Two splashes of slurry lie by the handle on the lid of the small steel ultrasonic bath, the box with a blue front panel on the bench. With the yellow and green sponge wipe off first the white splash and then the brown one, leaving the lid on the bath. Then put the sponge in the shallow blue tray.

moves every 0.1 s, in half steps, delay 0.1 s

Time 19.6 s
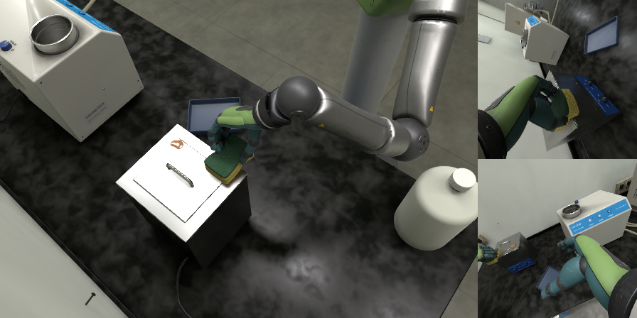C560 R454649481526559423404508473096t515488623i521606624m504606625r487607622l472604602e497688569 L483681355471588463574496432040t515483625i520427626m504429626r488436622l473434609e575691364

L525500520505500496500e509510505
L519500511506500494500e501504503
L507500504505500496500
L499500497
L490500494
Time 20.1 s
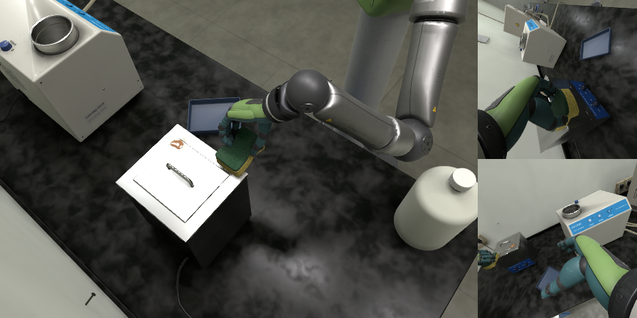C560 R454649481526559423404508473096t515488623i521606624m504606625r487607622l472604602e497688569 L488681359473590466573496432040t515483625i520427626m504429626r488436622l473434609e577692365

L483500494
L477500503
L474500512
L470500522
L470500526500502500500
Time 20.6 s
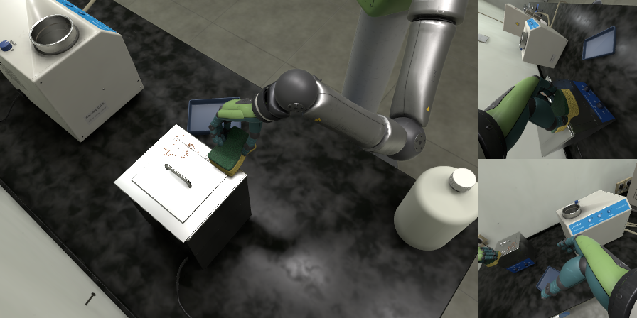C560 R454649481526559423404508473096t515488623i521606624m504606625r487607622l472604602e497688569 L482681360474590466574496432040t515483625i520427626m504429626r488436622l473434609e573691365

L469500528
L466500529
L466500529
L467498527
L476496525499500502500
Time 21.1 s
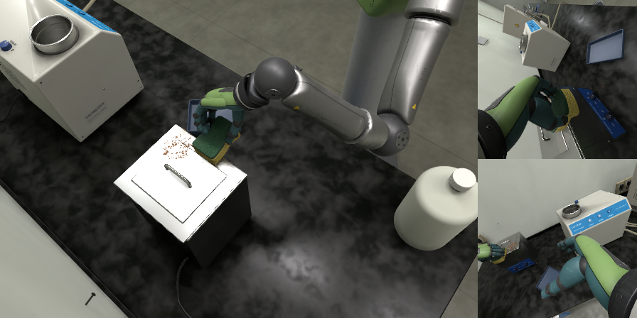C560 R454649481526559423404508473096t515488623i521606624m504606625r487607622l472604602e497687569 L474681368474590466573496432040t515483625i520427626m504429626r488436622l473434609e565691368

L484490523498500503500
L485474517495500504500
L482458510494500506500
L473450495
L463452480
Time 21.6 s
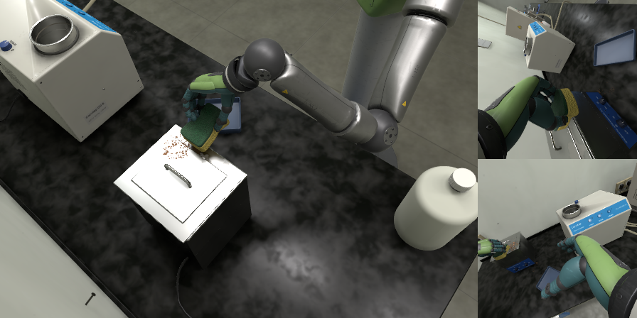C560 R454649481526559423404508473096t515488623i521606624m504606625r487607622l472604602e497687569 L468674372471588463573496432040t515483625i521427626m504429626r488436622l473434609e559688369

L461466476
L467476478
L479488485
L489494491
L496498495497500501500
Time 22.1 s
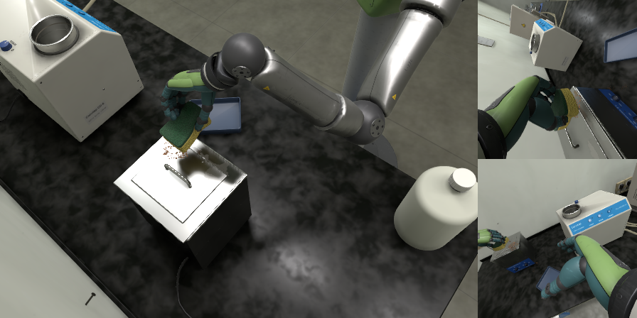C560 R454649481526559423404508473096t515488623i521606624m504606625r487607622l472604602e497687569 L460667366471588463573496432040t515483625i521427626m504429626r488436622l473434609e550680370

hold
L500500500
hold
L504502500
L526512492
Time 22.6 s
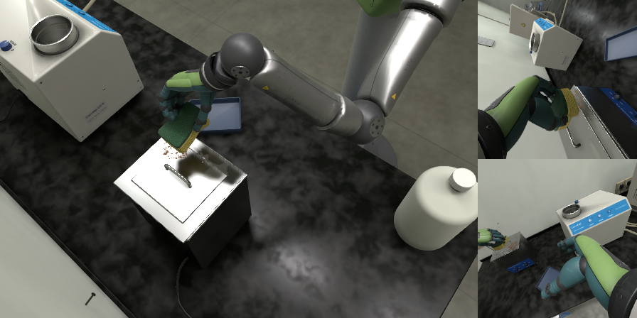C560 R454649481526559423404508473096t515488623i521606624m504606625r487607622l472604602e497688569 L460667366471588462573496432040t515483625i520427626m504429626r488436622l473434609e550680369

L547526480e544528489
L556536473
L551542474
L537540481
L523540488
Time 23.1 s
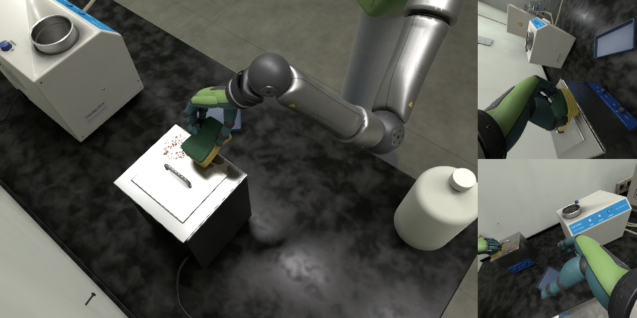C560 R454649481526559423404508473096t515488623i521606624m504606625r487607622l472604602e497688569 L472675361470588462573496432040t515483625i521427626m504429626r488436622l473434609e561686367

L509528496
L503520502
L506510506
L508504510503500499500
L512502514504500498500
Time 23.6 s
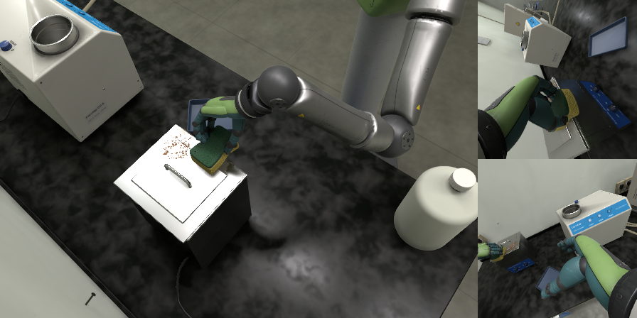C560 R454649481526559423404508473096t515488623i521606624m504606625r487607622l472604602e497688569 L474681361470588462573496432040t515483625i520427626m504429626r488436622l473434609e567690366

L515502518504500498500
L514500520505500496500
L509496517506500494500
L500484516
L488470516499500502500
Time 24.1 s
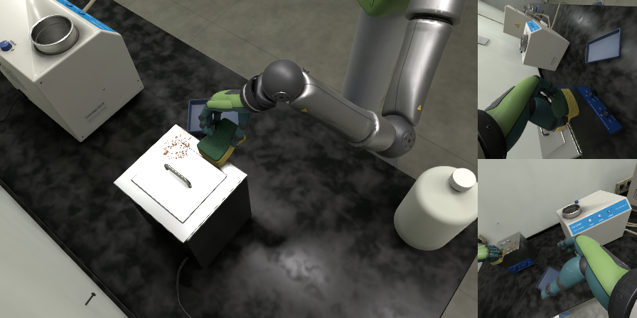C560 R454649481526559423404508473096t515488623i521606624m504606625r487607622l472604602e497688569 L477681365473590466573496432040t515483625i520427626m504429626r488436622l473434609e568691367

L466464514495500504500
L442466507492500505500
L427472498
L424478494
L441490493
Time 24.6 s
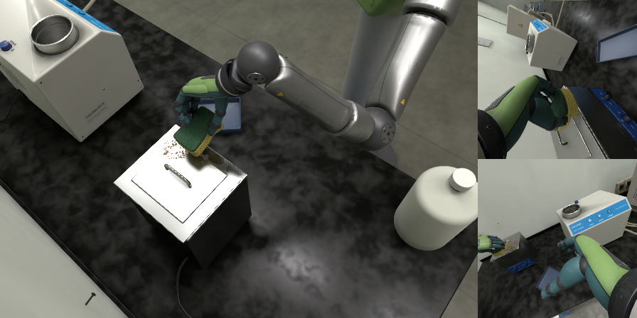C560 R454649481526559423404508473096t515488623i521606624m504606625r487607622l472604602e497687569 L464672367471588463573495432040t515483625i520427626m504429626r488436622l473434609e557685368

L464498494
L484502495
L492502498
hold
hold
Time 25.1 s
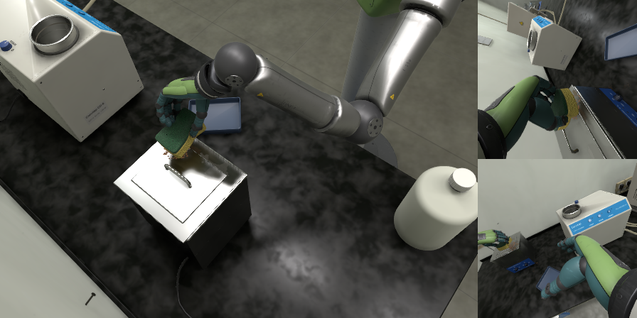C560 R454649481526559423404508473096t515488623i521606624m504606625r487607622l472604602e497687569 L457672366471588463573495432040t515483625i521427626m504429626r488436622l473434609e550681370

hold
L492516498
L487534494
L489540496e503522511
L494534499
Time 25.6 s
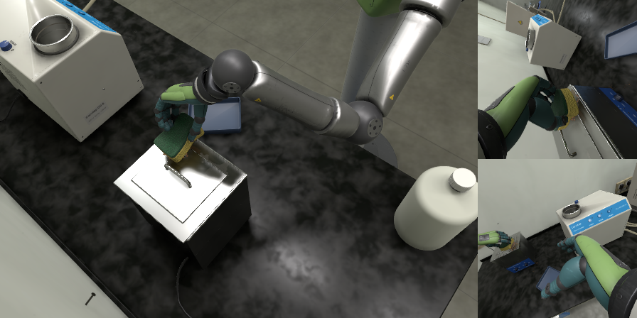C560 R454649481526559423404508473096t515488623i521606624m504606625r487607622l472604602e497688569 L455676365471588463573495432040t515483625i521427626m504429626r488436622l473434609e550682371

L497524501
L502514501
L504506505
L508502510
L514502515
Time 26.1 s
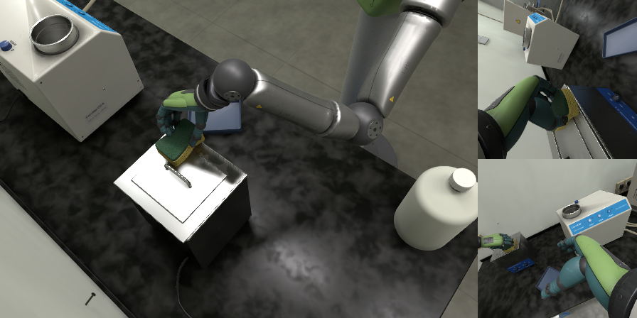C560 R454649481526559423404508473096t515488623i521606624m504606625r487607622l472604602e497688569 L455681366471588463573496432040t515483625i520427626m504429626r488436622l473434609e551686372

L520502521
L521500527
L521500527
L521500527503500499500
L519500526504500498500
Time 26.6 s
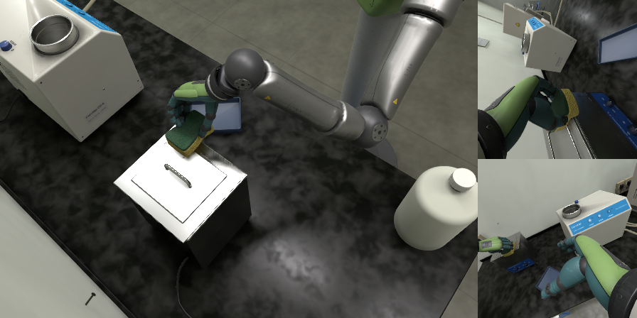C560 R454649481526559423404508473096t515488623i521606624m504606625r487607622l472604602e497688569 L460681371471588462573495432040t515483625i520427626m504429626r488436622l473434609e554689372

L514500523505500496500
L507500519505500496500
L504500512504500498500
L504500509504500498500
L507500516
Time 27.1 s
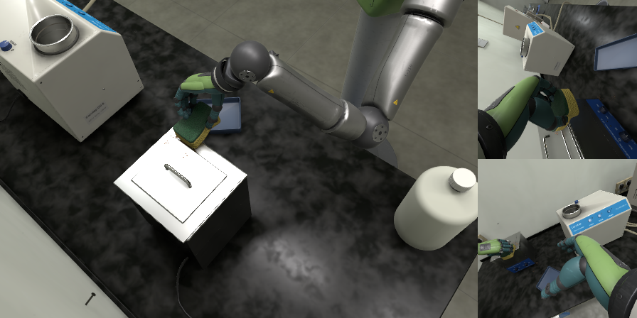C560 R454649481526559423404508473096t515488623i521606624m504606625r487607622l472604602e497688569 L463681377473590466573496432040t515483625i520427626m504429626r488436622l473434609e555690373

L506496525
L492482528497500501500
L474468524
L448470508499502502500
L429480490502504504500
